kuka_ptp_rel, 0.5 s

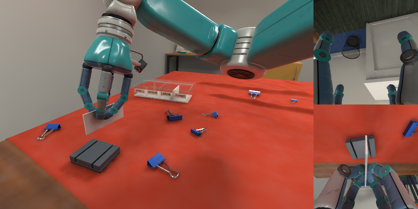R joints 52 48 -34 117 86 -97 -81, 399 -162 836, -8 35 -94, -85 47 24, 1, tips 0 -7 122, 7 0 123, 0 7 123, -8 0 122. L joints 67 70 -46 121 74 -94 24, 476 286 904, 36 4 -93, -73 63 -26, 126, tips 0 73 123, 73 0 123, 0 -73 123, -73 0 123. Torso joints 325. Base. Head -43 22. Camera 146 -63 951, 68 -63 -37, -68 -73 0

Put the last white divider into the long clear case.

R: PTP_REL {A1 -5.58, A2 6.57, A3 6.45, A4 0.44, A5 -5.98, A6 4.66, A7 17.84}
R: GRIP(0.0)
